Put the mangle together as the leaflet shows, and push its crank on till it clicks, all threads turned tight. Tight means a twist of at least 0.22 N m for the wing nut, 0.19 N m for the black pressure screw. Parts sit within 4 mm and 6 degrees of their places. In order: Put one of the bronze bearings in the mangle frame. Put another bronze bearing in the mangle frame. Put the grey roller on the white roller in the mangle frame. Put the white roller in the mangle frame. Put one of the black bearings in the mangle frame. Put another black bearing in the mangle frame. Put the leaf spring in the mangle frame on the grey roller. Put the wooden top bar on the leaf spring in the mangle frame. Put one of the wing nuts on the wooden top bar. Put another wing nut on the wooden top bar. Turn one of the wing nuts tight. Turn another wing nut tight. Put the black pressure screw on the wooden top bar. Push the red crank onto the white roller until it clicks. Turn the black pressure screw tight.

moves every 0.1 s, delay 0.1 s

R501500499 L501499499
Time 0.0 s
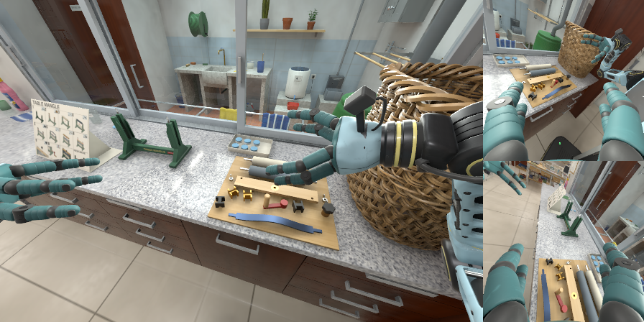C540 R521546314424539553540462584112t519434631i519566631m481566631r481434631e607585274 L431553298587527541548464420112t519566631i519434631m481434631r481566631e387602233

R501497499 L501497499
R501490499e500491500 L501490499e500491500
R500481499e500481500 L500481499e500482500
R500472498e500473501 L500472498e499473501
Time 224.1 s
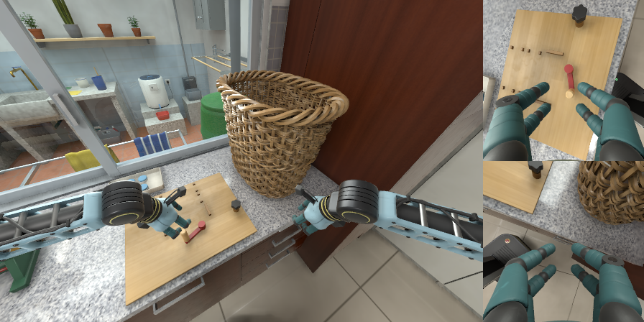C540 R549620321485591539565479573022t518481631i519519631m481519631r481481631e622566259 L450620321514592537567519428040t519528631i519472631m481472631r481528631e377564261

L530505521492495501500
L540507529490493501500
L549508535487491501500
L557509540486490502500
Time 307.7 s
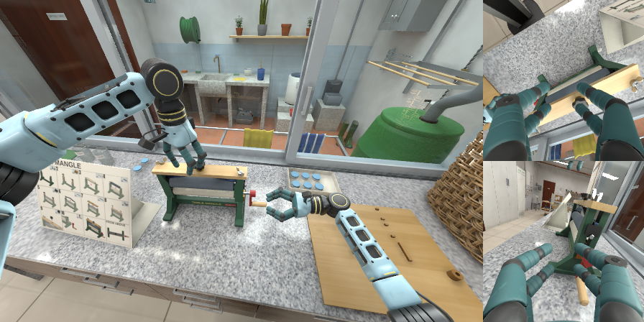C540 R525624333401512511508477597030t519477631i519523631m481524631r481477631e589616251 L461576336501600501418500557038t519527631i519473631m481473631r481527631e403542290

R500491482
L500499497
hold
hold
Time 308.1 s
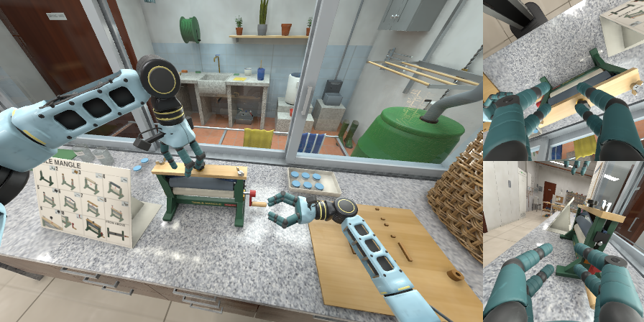C540 R525621329401511510508478597030t519477631i519523631m481524631r481477631e591616247 L461576335501600500418501557038t519527631i519473631m481473631r481527631e402542289

hold
hold
hold
hold
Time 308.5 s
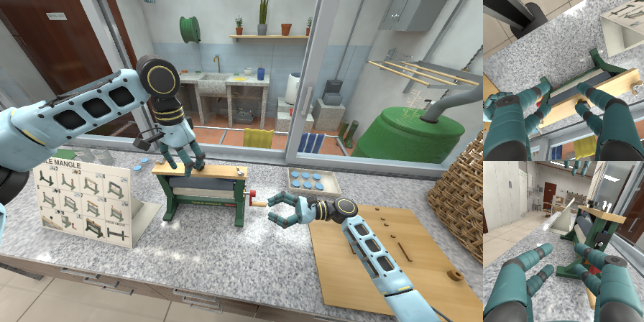C540 R525621329401511510508478597030t519477631i519523631m481524631r481477631e591616247 L461576334501600500418501557038t519527631i519473631m481473631r481527631e402542289

R500500499
hold
hold
hold
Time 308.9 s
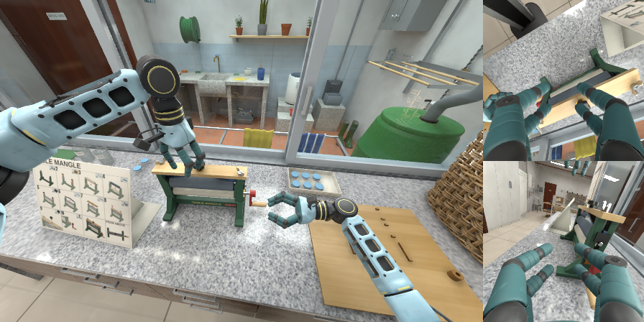C540 R525621329401511510508478597030t519477631i519523631m481524631r481477631e591616247 L461576334501600500418501557038t519527631i519473631m481473631r481527631e402542289

done
